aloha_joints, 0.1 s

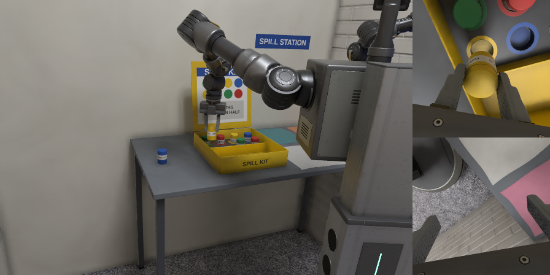R joints 132 17 -109 122 -63 31 111, 410 -110 1080, 0 0 -100, 100 -8 0, 110. L joints -47 132 22 109 -51 16 131, 465 457 926, -1 0 -100, -14 -99 0, 39. Torso joints 702. Base. Camera -846 469 1340, 94 1 -33, 2 -100 4
[-0.827, 2.299, 0.385, 1.900, -0.889, 0.275, 2.292, 0.36, 2.305, 0.291, -1.895, 2.131, -1.107, 0.545, 1.936, 1.00, 0.702, 0.000, 0.000, 0.000]

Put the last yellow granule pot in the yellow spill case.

[-0.891, 2.297, 0.390, 1.889, -0.850, 0.231, 2.295, 0.33, 2.305, 0.292, -1.895, 2.132, -1.107, 0.545, 1.936, 1.00, 0.702, 0.000, 0.000, 0.000]
